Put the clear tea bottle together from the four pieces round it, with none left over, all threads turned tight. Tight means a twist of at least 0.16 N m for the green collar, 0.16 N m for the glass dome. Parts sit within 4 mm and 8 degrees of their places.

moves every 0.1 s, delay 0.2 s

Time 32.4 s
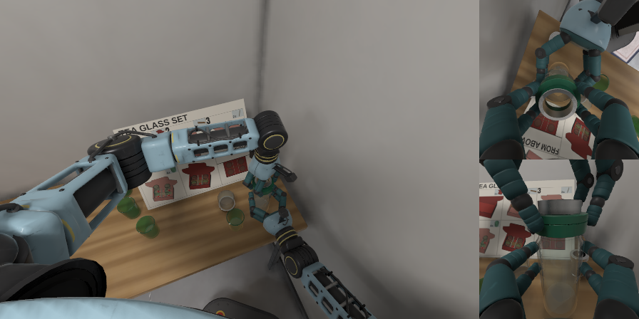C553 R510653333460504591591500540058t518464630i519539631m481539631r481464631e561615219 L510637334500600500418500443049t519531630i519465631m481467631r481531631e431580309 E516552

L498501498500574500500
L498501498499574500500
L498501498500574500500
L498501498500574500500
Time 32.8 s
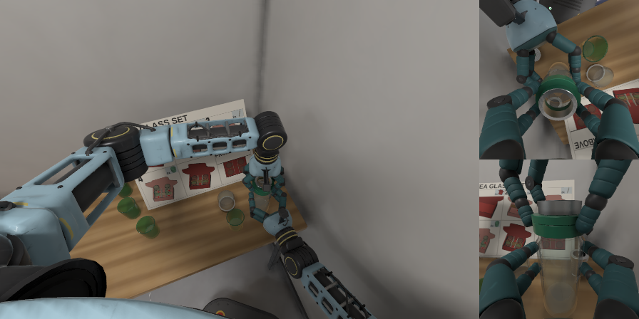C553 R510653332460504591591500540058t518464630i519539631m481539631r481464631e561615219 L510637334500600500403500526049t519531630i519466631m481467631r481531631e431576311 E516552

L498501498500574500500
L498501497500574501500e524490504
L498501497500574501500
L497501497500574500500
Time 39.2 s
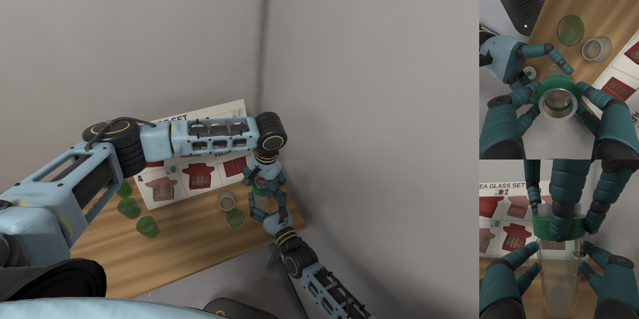C553 R510653332460504591591500540058t518464630i519539631m481539631r481464631e561615219 L510638334500600500438500579049t519532630i519466631m481467631r481530631e431573312 E516552

L497500498500574500500
L497500498500575500500
L497500498500571500500t499481496i500531491m500530491r500471491
L497500498500552501500t500493499i500511498m500511498r500490498
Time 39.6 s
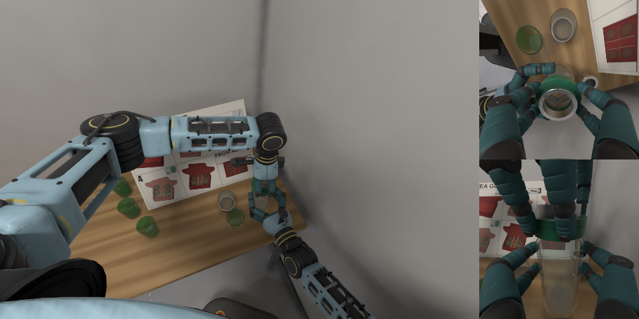C553 R510653332460504591591500540058t518464630i519538631m481539631r481464631e561615219 L510638334501600500521500598049t519532630i519466631m481467631r481530631e431570313 E516552

L497500498500530500500t500501500i500499500m500499500r500501500
Lt500503500i500497500m500497500r500503500
L497500498501504500500t500504500i500495500m500495500r500504500
Lt500507500i500493500m500493500r500508500
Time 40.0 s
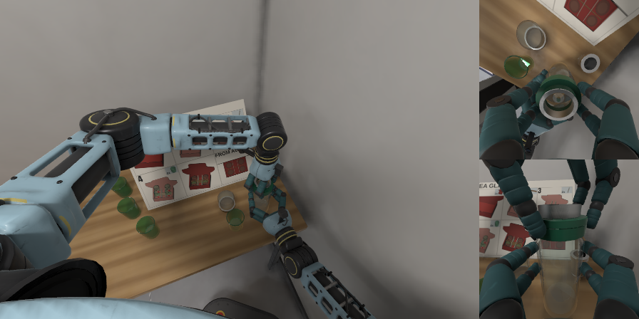C553 R510653332460504591591500540058t518464630i519539631m481539631r481464631e561615219 L510638334500600500563500578054t519535630i519464631m481465631r481534631e432569313 E516552

Lt499507500i500496500m500495500r500508500
Lt499503500r500505500
Lr500501500
L497501499500487500500
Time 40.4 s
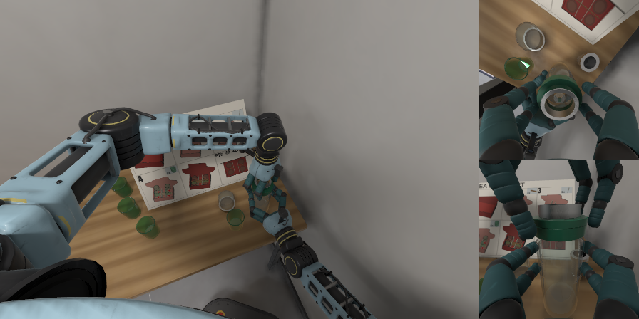C553 R510653333460504591591500540058t518464630i519539631m481539631r481464631e561615219 L510638334500600500564500577066t518541631i519459631m481459631r481541631e432569313 E516552

L497501499500464500500e522503499
L497501499500442500500
L498500498500431500500
L498500498500427499500
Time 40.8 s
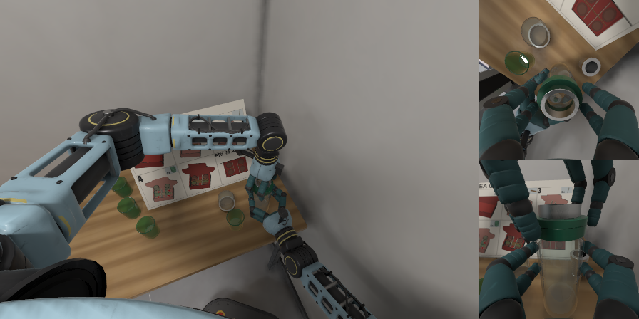C553 R510653333460504591591500540058t518464630i519539631m481539631r481464631e561615219 L510638334500600500535500594065t518541631i519459631m481459631r481541631e432569313 E516552

L498501498500426499500
L497501499500426500500e522509496
L497501499500426500500
L498500499500426500500
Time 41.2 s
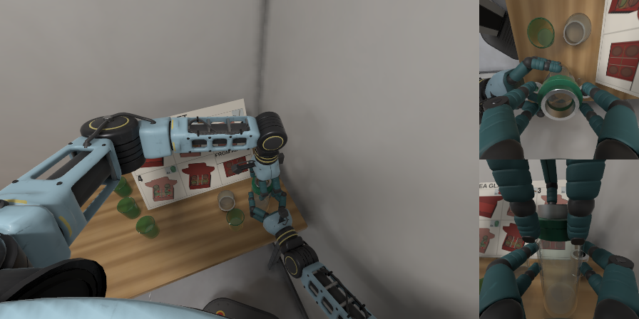C553 R510653333460504591591500540058t518464630i519539631m481539631r481464631e561615219 L510638334500600500452500588065t518541631i519459631m481459631r481541631e431573312 E516552

L498501498500426500500
L498501498500426500500e523508496
L498501498500426499500
L498501499500426499500
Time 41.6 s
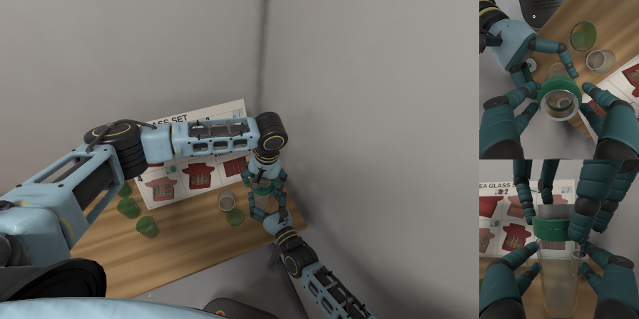C553 R510653333460504591591500540058t518464630i519539631m481539631r481464631e561615219 L510638334500600500402500519065t518541631i519459631m481459631r481541631e432576311 E516552

L497500499500426499500
L497501498500426500500
L497501498500426500500
L498501498500426500500e524508495
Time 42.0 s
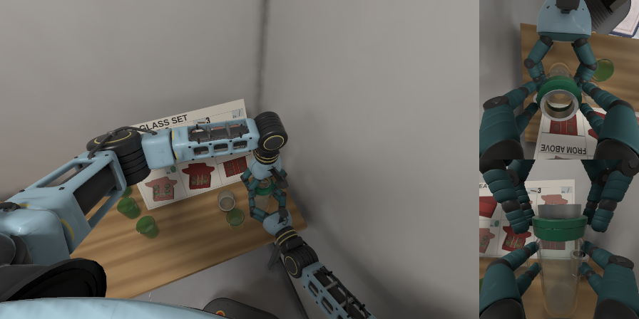C553 R510653333460504591591500540058t518464630i519539631m481539631r481464631e561615219 L510638334500600500422500437065t518541631i519459631m481459631r481541631e432580309 E516552

L498501499500426500500
L498500498500426500500
L498500499501426500500
L498501498501426500500
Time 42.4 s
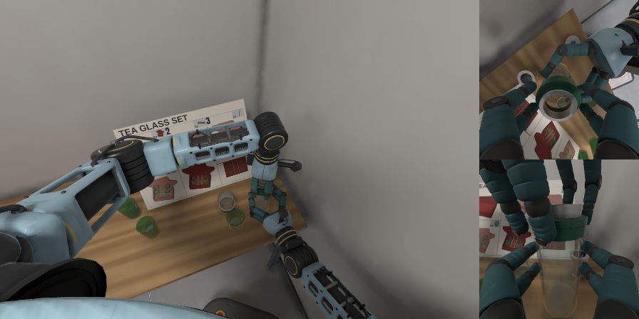C553 R510653333460504591591500540058t518464630i519539631m481539631r481464631e561615219 L510638334500600500498500400065t518541631i519459631m481459631r481541631e433584307 E516552

L498501498501426500500e525508493
L498501498500438499500t500494500i500505500m500505500r500495500
L498500498500458499500
L497501498500478500500t500494500i500505500m500505500r500495500
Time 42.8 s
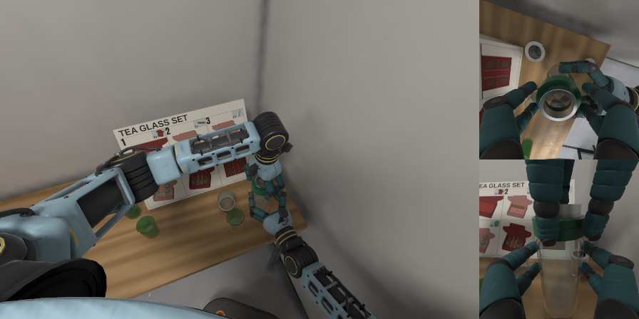C553 R510653333460504591591500540058t518464630i519539631m481539631r481464631e561615219 L510638334500600500573500432063t518540631i519460631m481460631r481540631e434588304 E516552

Lt500495500i500505500m500505500r500495500
Lt500495500i500501500m500505500r500495500
Lt500500501m500501500r500495500
Li500499500r500495500
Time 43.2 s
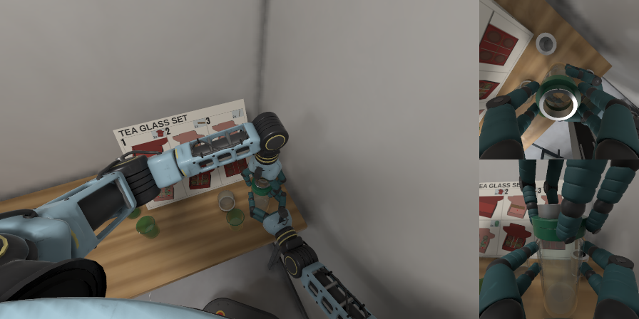C553 R510653333459504591591500541058t518464630i519539631m481539631r481464631e561615219 L510638334500600500585500448054t518534631i519464631m481464631r481534631e434589303 E516552

Lt500495499i500508499m500508499r500493499
L498501499500504499500t500483496i500524495m500524495r500479495
L498501499500525499500t500474493i500537488m500537488r500465488
L498500499500549499500t500473491i500540485m500540485r500462484
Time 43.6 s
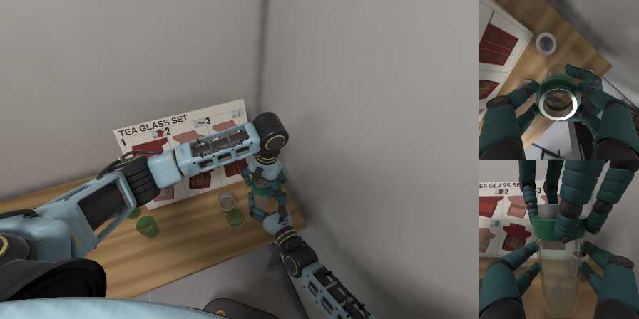C553 R510653333460504591591500540058t518464630i519539631m481539631r481464631e561615219 L510638334500600500585500447051t518533631i519465631m481466631r481532631e434589303 E516552

L498500499500567500500t500474492r500463485
L498500499500573500500e517481511
L498500499500575499500
L498500499500575499500
